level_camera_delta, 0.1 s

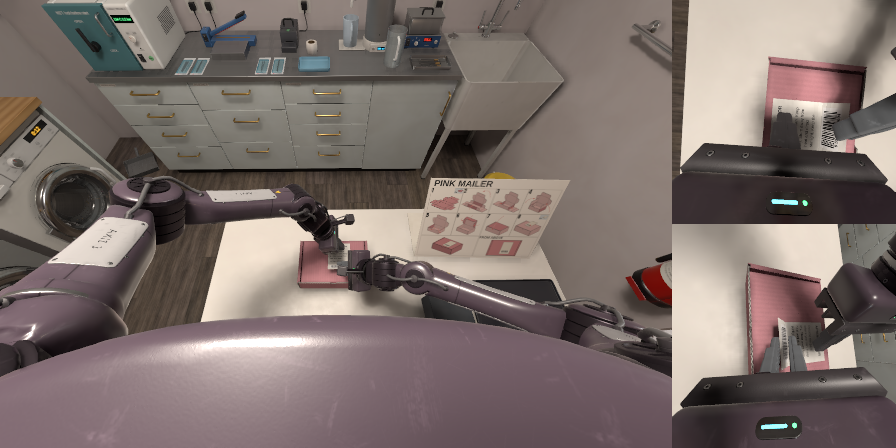R 16 722 257, -51 78 36, -1 -42 91, 12. L 15 741 337, 39 92 0, 1 0 -100, 0. Base. Head 0 60. Camera 828, 0 87 50, 100 0 0

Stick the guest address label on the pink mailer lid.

R500500500500500500499 L500505500500500500500 B500500500
